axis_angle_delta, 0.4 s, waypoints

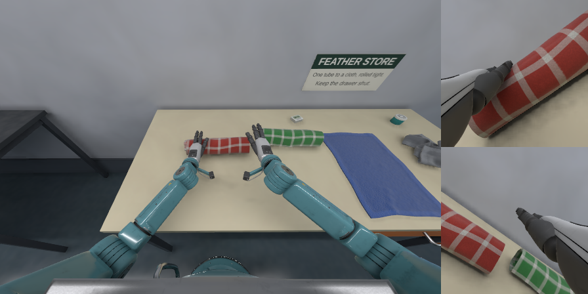R 546 -140 892, 55 10 -83, 84 -6 54, 29, tips 56 104 74, 26 143 97, 5 153 102. L 597 96 808, 55 -10 -83, -84 -7 -54, 28, tips 56 -104 74, 27 -144 97, 4 -150 106. Base. Head 0 49. Camera 142 0 1373, 66 0 -75, 0 -100 0

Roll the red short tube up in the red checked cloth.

right position: 0.0 0.0 0.0; gripper: 2.9; thumb: 0.0 0.0 0.0; index: 0.0 0.0 0.0; middle: -0.1 -0.1 0.0
left position: 2.5 0.1 0.1; rotation: 0.50 0.86 -0.11 0.2; gripper: 2.9; thumb: -0.1 0.0 0.0; index: 0.0 0.0 0.1; middle: 0.0 -0.1 -0.3
base: 0.0 0.0 0.0
